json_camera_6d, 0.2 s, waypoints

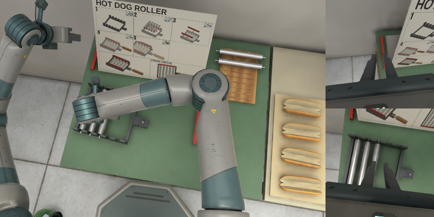R -190 -1 1044, 7 -1 100, 98 18 -6, 26. L -319 -253 1019, 22 -17 96, 97 9 -21, 23. Base. Camera 1911, -1 -30 -96
{"right": {"position": [-0.190, -0.001, 1.044], "rotation": [0.181, -0.983, -0.025, 0.981, 0.183, -0.065], "gripper": 0.026}, "left": {"position": [-0.319, -0.253, 1.019], "rotation": [0.048, -0.982, -0.185, 0.973, 0.088, -0.212], "gripper": 0.023}, "base": [0.000, 0.000, 0.000]}

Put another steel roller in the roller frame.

{"right": {"position": [-0.080, -0.037, 1.026], "rotation": [-0.137, -0.990, -0.021, 0.990, -0.137, 0.022], "gripper": 0.026}, "left": {"position": [-0.319, -0.253, 1.019], "rotation": [0.050, -0.981, -0.185, 0.974, 0.089, -0.210], "gripper": 0.023}, "base": [-0.001, 0.000, 0.000]}
